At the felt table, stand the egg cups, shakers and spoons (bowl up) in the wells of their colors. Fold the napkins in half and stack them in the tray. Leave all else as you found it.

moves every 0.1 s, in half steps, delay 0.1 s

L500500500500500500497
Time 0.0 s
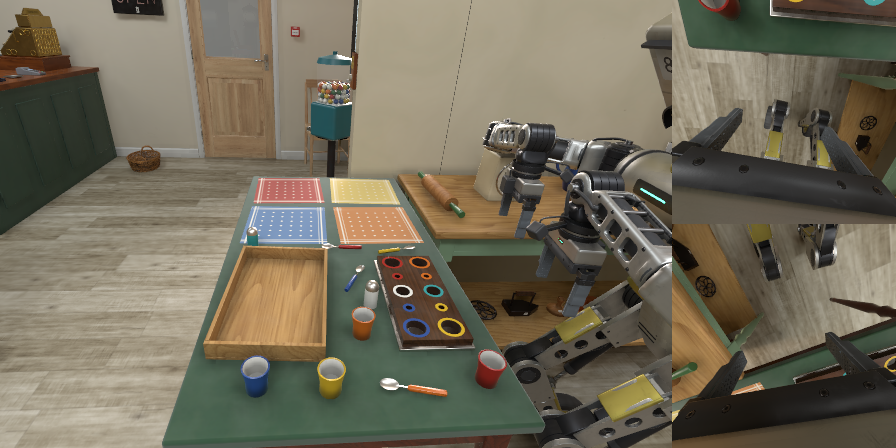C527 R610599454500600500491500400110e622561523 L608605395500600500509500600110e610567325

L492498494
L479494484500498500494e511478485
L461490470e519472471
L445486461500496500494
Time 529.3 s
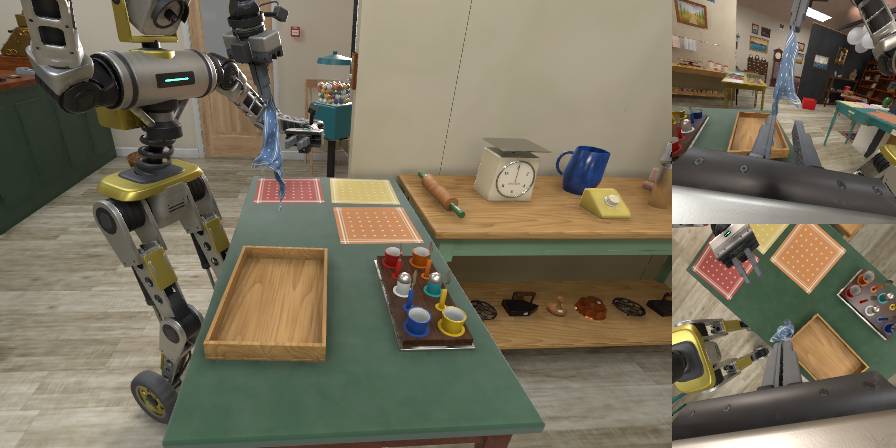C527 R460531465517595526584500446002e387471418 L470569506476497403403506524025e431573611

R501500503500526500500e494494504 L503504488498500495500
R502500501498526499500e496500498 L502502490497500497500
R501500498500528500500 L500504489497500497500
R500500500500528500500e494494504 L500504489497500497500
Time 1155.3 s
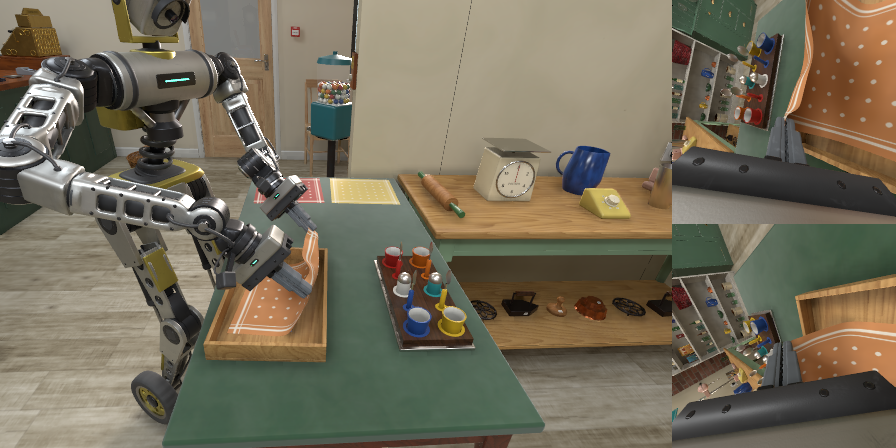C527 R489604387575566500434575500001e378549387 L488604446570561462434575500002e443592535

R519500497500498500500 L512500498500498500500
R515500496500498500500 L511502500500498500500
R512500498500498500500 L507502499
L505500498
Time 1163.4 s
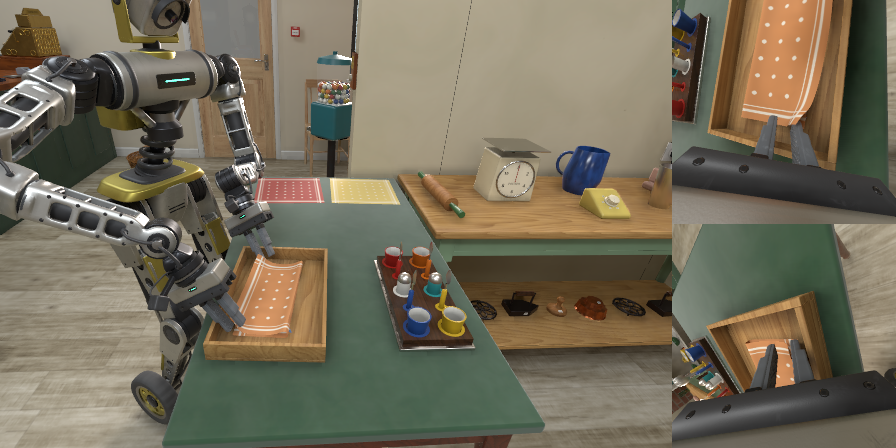C527 R454625387554584495416554508020e360548384 L459626449546577457416554507020e430599543

R493496486 L492496508
R492492488 L492492509
R491486492 L490488509
R488482493 L488484508
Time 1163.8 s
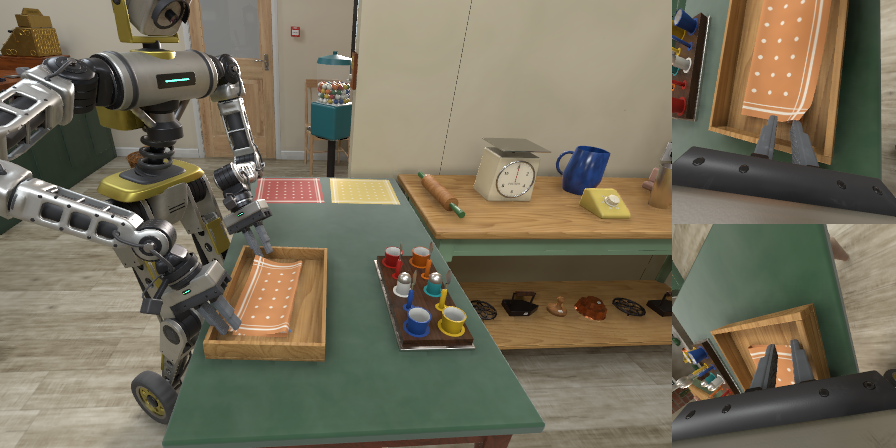C527 R453625384554584495416554508020e359546383 L457624450546577457416554507020e429599544

R486476492 L488476508
R486470492 L486470507
R486464492 L486464507
R488460493 L488458508
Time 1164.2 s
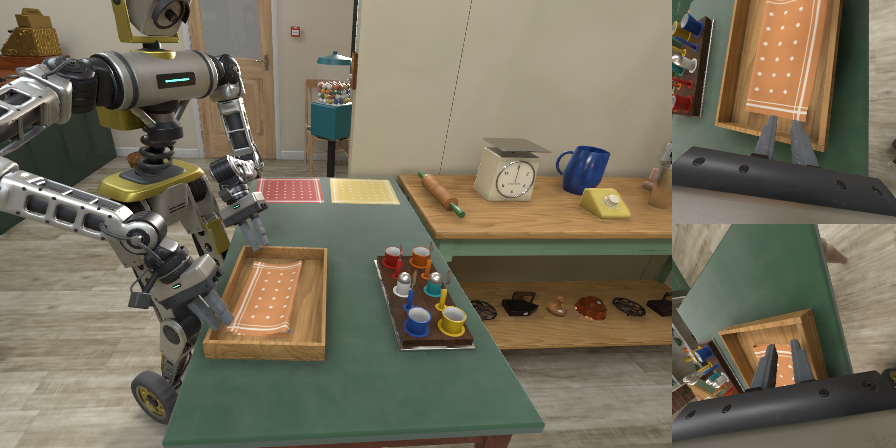C527 R450619382554584495416554508020e355544383 L455620452546577457416554507020e428600544

R491458496 L491458505
R494464498 L495464502
R498478499 L498478499
L500492500
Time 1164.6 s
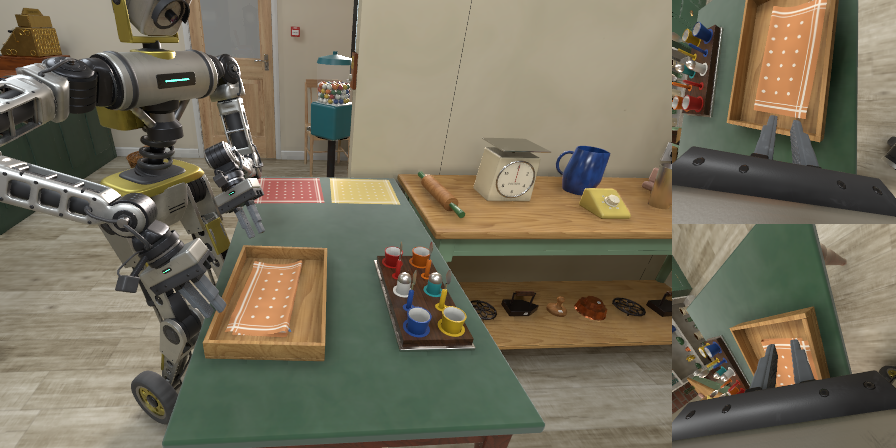C527 R448611382554584495416554508020e351540383 L452611453546577457416554507020e428599542

hold
hold
R504500506 L504504515500496504505
R508500512499498497503 L508506532500490511515
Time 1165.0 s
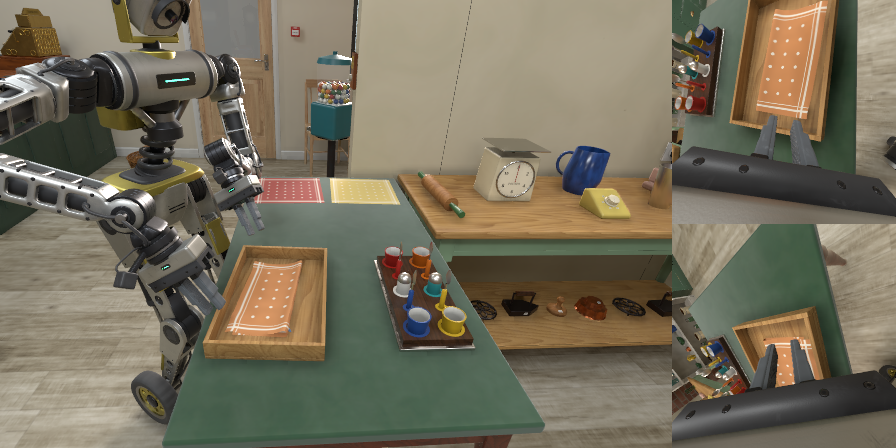C527 R448610381554584495416554508020e350540383 L452610453546577457416554507020e428599542

R512498518500498496500 L511508550499486517500
R512498523501498494500 L512508562499482522510
R514496523501498494500 L515510570499478523500
R513496525500498496505 L516512573498478525510
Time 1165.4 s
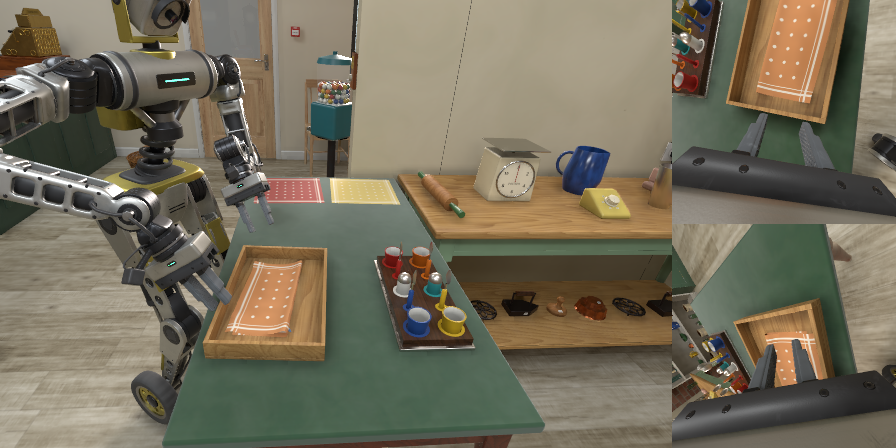C527 R450610385556583495418556507023e351540383 L455612463541582461410544498045e427601548

R515498526500498496500 L516512573498478525500
R515498526501498494500 L515510572499478523511
R515498526501498494500 L515510570499478523500
R515496526501498494504 L515510570500480526510
